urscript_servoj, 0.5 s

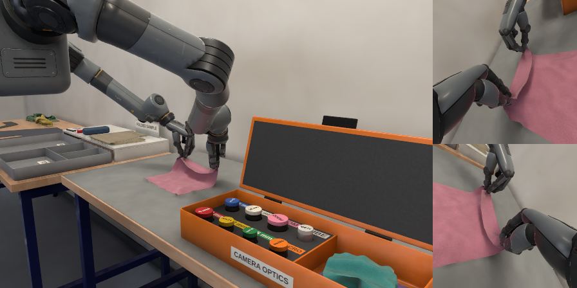R joints 55 41 -84 84 47 -25 30, 620 -39 73, 5 4 -100, 70 71 6, 0, tips 18 45 121, 24 55 124, 6 53 123, -14 43 56. L joints 61 50 -97 66 -37 19 114, 631 136 78, 5 -5 -100, -63 77 -6, 0, tips 16 -36 125, 24 -49 124, 6 -48 125, -14 -42 56. Torso joints 822. Camera -159 -885 397, 67 71 -21, 73 -68 0
servoj([0.9679, 0.7222, -1.4736, 1.4724, 0.8179, -0.4429, 0.5167]) # right
rq_move(255) # right
set_thumb([0.018, 0.045, 0.121]) # right
set_index([0.024, 0.055, 0.124]) # right
set_middle([0.006, 0.053, 0.123]) # right
set_ring([-0.014, 0.043, 0.056]) # right
servoj([1.0689, 0.8762, -1.6848, 1.1466, -0.6520, 0.3277, 1.9915]) # left
rq_move(255) # left
set_thumb([0.016, -0.036, 0.125]) # left
set_index([0.024, -0.049, 0.124]) # left
set_middle([0.006, -0.048, 0.125]) # left
set_ring([-0.014, -0.042, 0.056]) # left
set_torso([0.822])

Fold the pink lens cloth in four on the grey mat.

servoj([0.9133, 0.7898, -1.4519, 1.6286, 0.7246, -0.4982, 0.5697]) # right
rq_move(254) # right
set_thumb([0.019, 0.053, 0.118]) # right
set_index([0.023, 0.049, 0.122]) # right
set_middle([0.006, 0.048, 0.121]) # right
set_ring([-0.013, 0.042, 0.057]) # right
servoj([1.0655, 0.9744, -1.7106, 1.3078, -0.6954, 0.2916, 1.9978]) # left
set_thumb([0.019, -0.062, 0.117]) # left
set_index([0.023, -0.040, 0.121]) # left
set_middle([0.006, -0.039, 0.120]) # left
set_ring([-0.013, -0.042, 0.057]) # left
